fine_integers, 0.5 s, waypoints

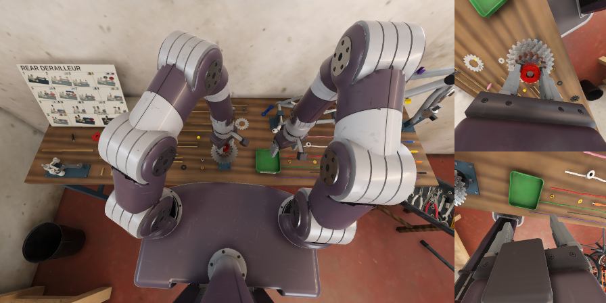R 332 -193 977, -1 1 -100, 39 -92 -1, 79. L 352 34 937, -1 0 -100, -75 66 0, 40. Base. Camera 1 3 1667, 41 2 -91, 5 -100 0
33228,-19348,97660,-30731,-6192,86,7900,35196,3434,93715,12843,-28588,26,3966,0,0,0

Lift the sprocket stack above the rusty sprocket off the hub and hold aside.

33246,-19319,97660,-30789,-5949,94,7900,35396,3445,93715,26429,-16921,-35,2682,-6,-5,1
